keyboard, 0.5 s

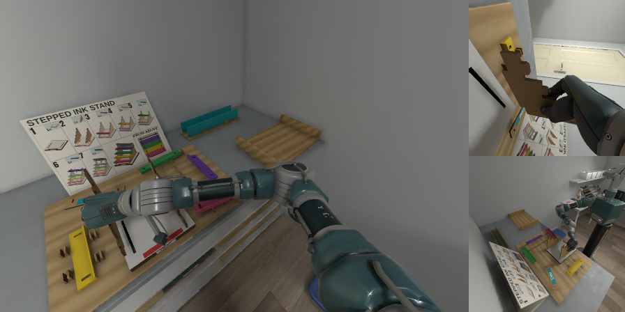R -359 430 284, -59 56 58, -76 -15 -64, 0, tips 14 37 124, 24 51 126, 5 53 124, -10 42 57, -22 41 51. Base. Head -21 40. Camera 561, 0 64 77, 100 0 0

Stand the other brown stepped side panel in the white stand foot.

> d14 f17 w8 k1 j1 index 1 1 1 ring 0 1 -1
